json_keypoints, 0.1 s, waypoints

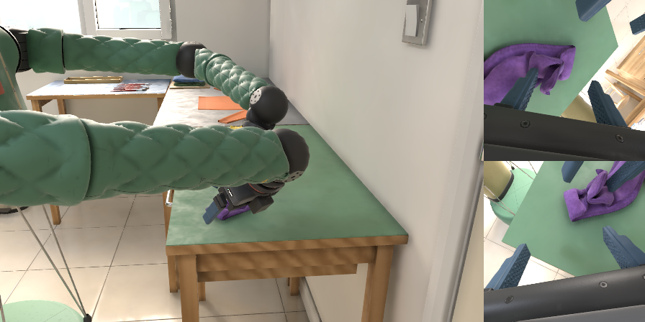R 706 -319 837, -38 55 -74, 82 57 0, 100. L 704 -213 837, -47 -32 -82, -68 -46 57, 69. Base. Camera 671 -1067 1220, 7 93 -35, 100 -8 0
{"right": {"points": [751.5, -385.9, 925.6, 656.4, -353.4, 836.8, 755.5, -285.4, 836.8]}, "left": {"points": [760.6, -175.2, 935.5, 673.9, -234.1, 861.9, 734.9, -192.8, 811.3]}, "base": [0.0, 0.0, 0.000]}

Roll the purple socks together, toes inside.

{"right": {"points": [751.4, -385.8, 926.4, 656.4, -353.7, 837.2, 755.6, -285.7, 837.1]}, "left": {"points": [730.9, -196.1, 941.2, 654.4, -247.5, 848.4, 734.8, -192.9, 810.4]}}
